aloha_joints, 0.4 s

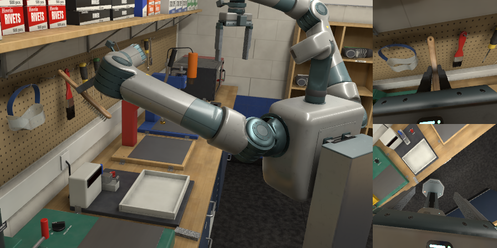R joints 143 11 -95 82 141 -102 74, 442 21 1565, 0 0 -100, 0 -100 0, 128. L joints 131 54 -122 101 57 -85 -92, 721 526 1419, 59 58 -56, 71 -71 0, 19. Torso joints 877. Camera -625 971 1782, 77 -54 -33, -56 -83 6
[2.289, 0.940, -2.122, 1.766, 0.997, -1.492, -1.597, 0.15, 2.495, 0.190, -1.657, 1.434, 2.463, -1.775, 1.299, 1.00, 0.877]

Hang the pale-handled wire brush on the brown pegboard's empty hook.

[2.295, 0.974, -2.130, 1.766, 0.985, -1.482, -1.619, 0.00, 2.494, 0.192, -1.658, 1.436, 2.462, -1.774, 1.299, 1.00, 0.878]
